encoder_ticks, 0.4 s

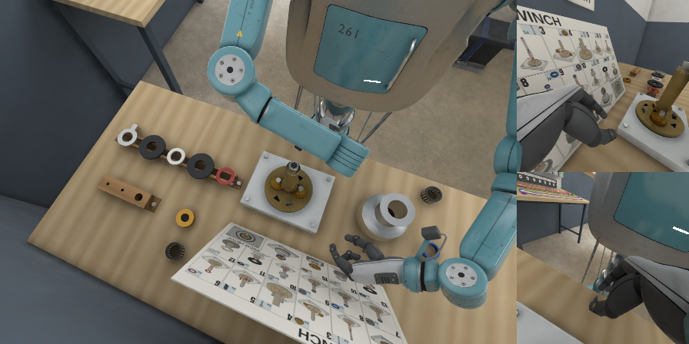R joints 71 3 -97 83 102 -102 -89, 276 -43 63, 0 -36 -93, -100 -2 0, 14, tips 15 26 125, 15 67 125, 7 43 74. L joints 51 28 -45 63 100 -66 -14, 521 113 96, -45 -56 -70, -80 60 2, 14, tips 15 -26 124, 15 -67 126, 7 -44 74. Torso joints 368. Base. Camera 643 -20 725, -32 -17 -93, -39 92 -4
2853,2077,943,2992,3210,883,1034,14,15,26,125,15,67,125,7,43,74,2625,2372,1538,2764,3190,1297,1890,14,15,-26,124,15,-67,126,7,-44,74,368,0,0,2048

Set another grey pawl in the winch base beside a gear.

2835,2051,916,2962,3183,882,1006,14,15,26,125,15,67,125,7,44,74,2625,2372,1538,2763,3191,1297,1889,15,15,-27,124,15,-68,126,7,-44,74,368,0,0,2048
